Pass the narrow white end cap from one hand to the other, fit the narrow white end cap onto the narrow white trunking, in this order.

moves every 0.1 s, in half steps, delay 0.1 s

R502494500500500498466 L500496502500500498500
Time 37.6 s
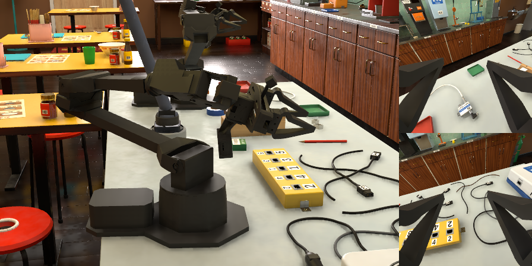C517 R548569490595532506502514401066 L536550719592519465463513408066

L500496504498502502500
L502496508492502508497
L503498512485506517500
L507500518479510529496
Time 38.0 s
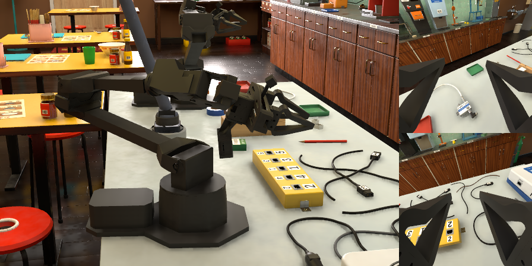C517 R548569490595532506502514401038 L536551719591520464462510408063

L515508523474516541500
L527520525474520553496
L543534522479524561500
L559546515487526568496
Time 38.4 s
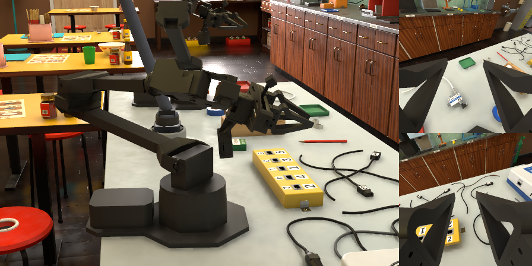C517 R548569490595532506502514401032 L537553722582534454455488411055

L576556503497528566500
L589566490507528562496
L599574472518528555500
L606578454526528547500
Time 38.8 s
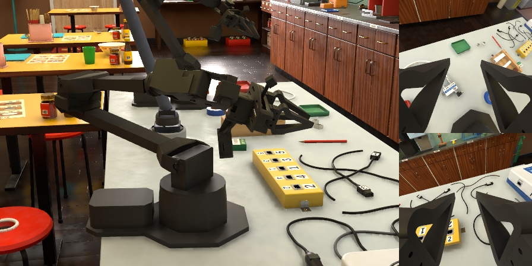C517 R548569490595532506502514401032 L547562723558558443452467418047

L607574436530530537500
L605568422533528527495
L600564408533528517500
L593564396532526509500
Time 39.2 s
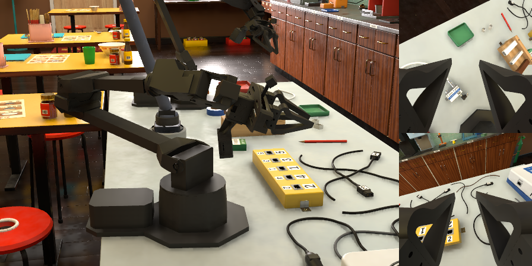C517 R548569490595532506502514401032 L562575714535577446448468421042

L583562387530526503500
L573560379526526497496
L563554373524526493500
L556550368522526489500
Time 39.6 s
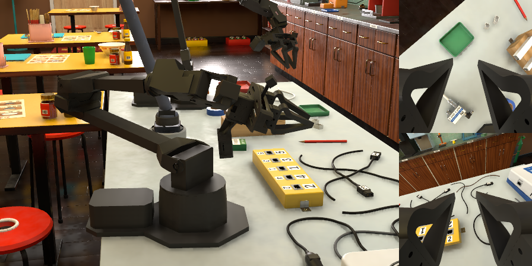C517 R548569490595532506502514401032 L574585697526585455439478424038

L546542366519526487500
L538536363517524487496
L528534363513524485500
L520536367511522484500
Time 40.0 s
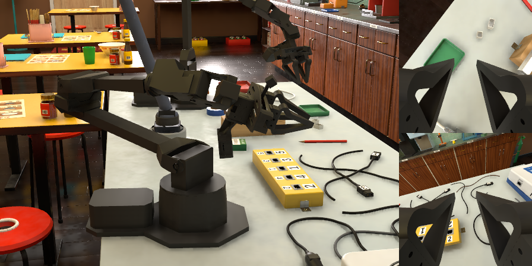C517 R548569490595532506502514401032 L579593678524589461429488430034

L513540382507520484500
L510546404505516488500
L509548432
L510548458500506494500
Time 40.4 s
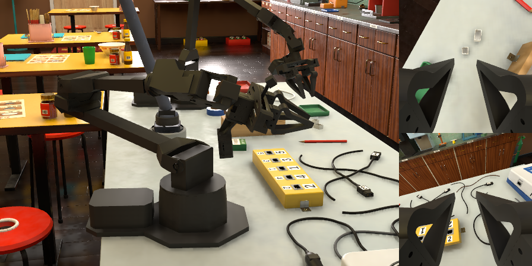C517 R548569490595532506502514401032 L580601662525589462422495438034

L509542476
L509532488
L504526494500500500500
L498520500
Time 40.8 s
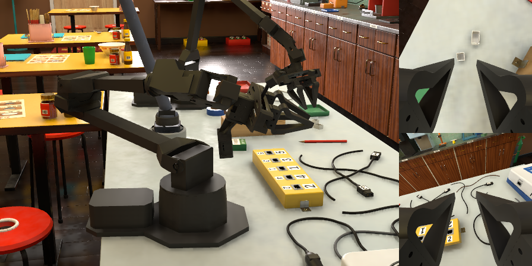C517 R548569490595532506502514401032 L581608658526589462421497439034

L498514500
hold
hold
hold
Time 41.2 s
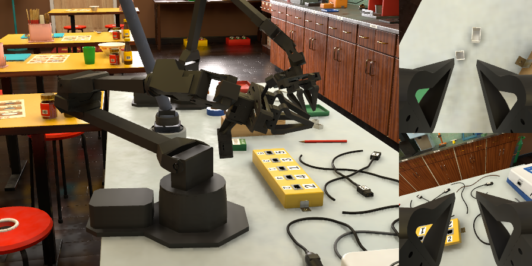C517 R548569490595532506502514401032 L581610658525589463421496439034

hold
L502502498498498498500
L504504498498494498497
L506510498496490498500
L508516500496486498500
L510520500494482498500
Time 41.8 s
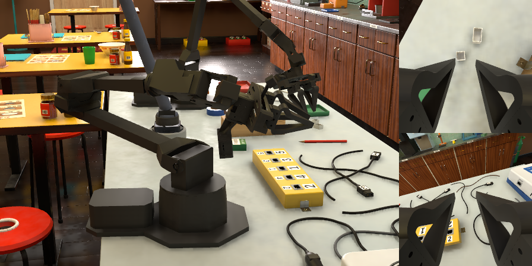C517 R548569490595532506502514401032 L581611658526589462422496437031

L512520501494482498500
L512520499496484498500
L510518498496488498497
L506520498
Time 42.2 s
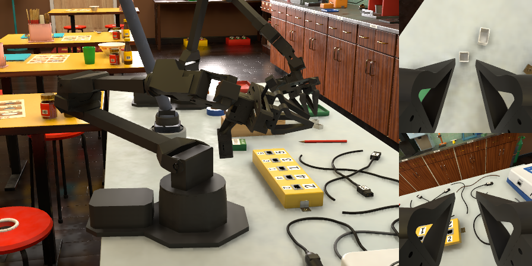C517 R548569490595532506502514401032 L583614658530588463428495431031

L502518498498498498500
L502516496500500498500
L502510496
hold
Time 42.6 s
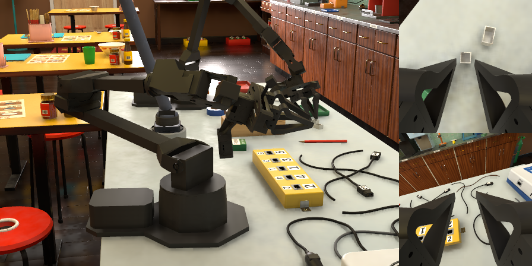C517 R548569490595532506502514401032 L584617658532587463430495429028

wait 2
L502498498
L504494496
L512476495496498494500
L518458491494498490500
L522452491
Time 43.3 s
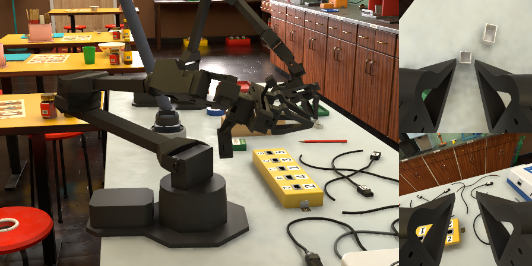C517 R548569490595532506502514401032 L584618658531588463430495429028

L522450491492498490500
hold
hold
hold
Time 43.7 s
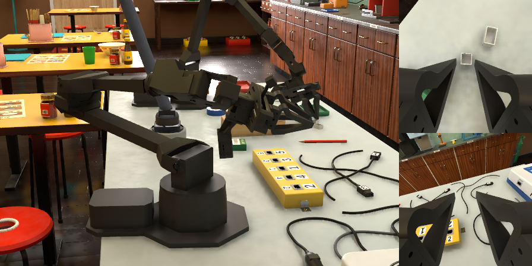C517 R548569490595532506502514401032 L585618658532587463430495428028

L516454493
L514452493
L514452495494498492500
hold
L514454495
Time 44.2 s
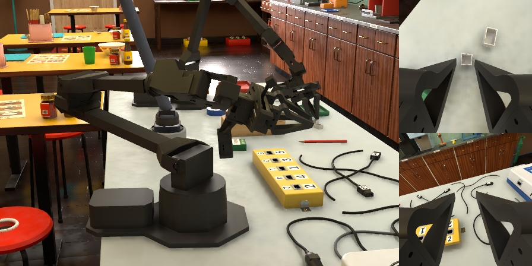C517 R548569490595532506502514401032 L585617658532587463431495428028

hold
hold
L514454493494500492472
hold
hold
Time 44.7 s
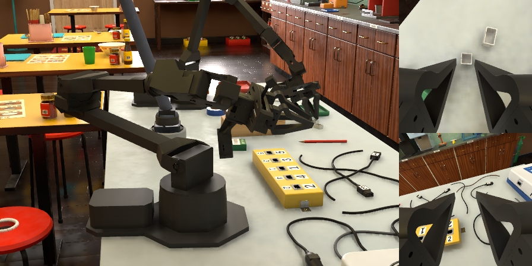C517 R548569490595532506502514401032 L584617658532587463431495428028

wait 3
L518456493
hold
hold
R504490502496496500500 L518450493
R506484506492490500500 L518446491
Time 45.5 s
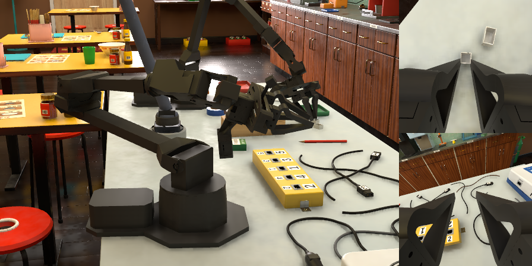C517 R548569490595532506502514401032 L584617658531588463431494428015

R513474517482478499500 L516440493494500490500
R519464529474466499500 L514434493
R524456541464456496500 L512428495
R528452551458448496500 L512422495
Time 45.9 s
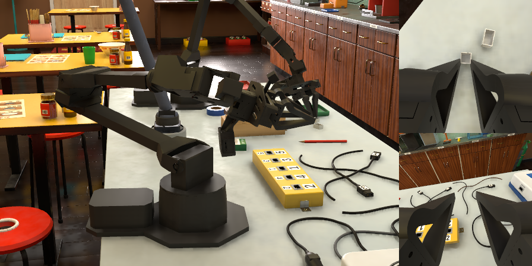C517 R549567492594533512510505401032 L584615658531588463431494428015

R532452557454444494500 L510416490494502490500
R534454559454442492500 L507414486494504492500
R533456561454440488500 L503412480494506494500
R535458564455440486500 L499412476494508498500
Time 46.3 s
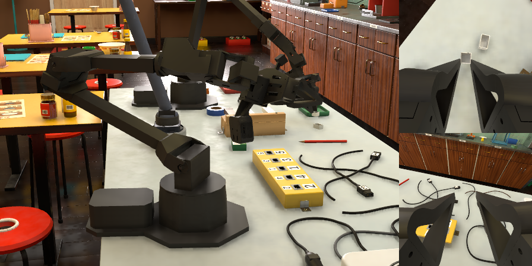C517 R553561500588536530538482409032 L584610658531588463430494429015

R533456567457440484500 L493414468492510502500
R533458569459440482500 L488418461492514506500
R531462575459440478500 L480426453492516510500
R529466579459438476500 L474434447491520514500
